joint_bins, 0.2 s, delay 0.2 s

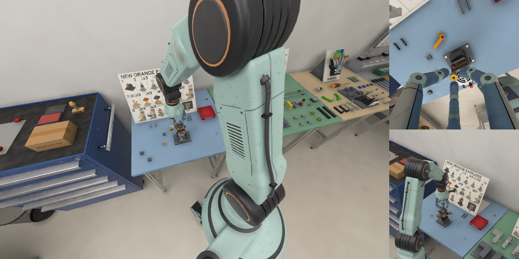R joints 4 15 115 0 43 167, 416 -30 139, 1 0 -100, -99 -15 -1, 23, tips 0 -20 147, 17 10 147, -17 10 146. Torso joints 287. Base. Camera 28 164 678, 45 -36 -82, -63 -77 0

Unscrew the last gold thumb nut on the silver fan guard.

128 128 128 128 128 128 18 128 129 128 127 128 128 129 128 128 128 128 128 128
